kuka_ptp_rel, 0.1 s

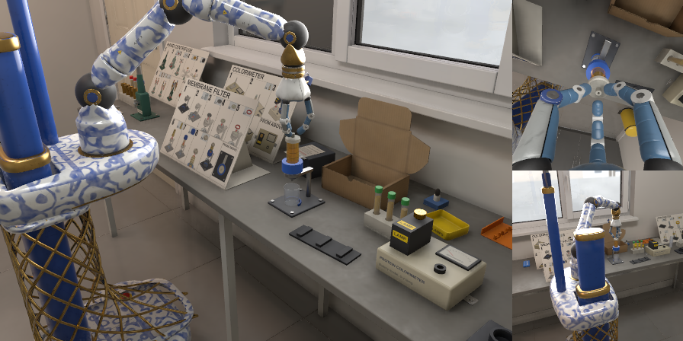R joints 31 43 -27 70 19 72 42, 447 -405 240, 0 0 -100, -17 -99 0, 23, tips 0 -20 146, 17 10 146, -17 10 146. Torso joints 536. Base. Camera -352 -1303 689, 54 72 -43, 79 -61 -3

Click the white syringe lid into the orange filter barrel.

PTP_REL {A1 0.07, A2 0.26, A3 0.05, A4 -0.11, A5 0.07, A6 -0.13, A7 -0.02}
GRIP(23.7)
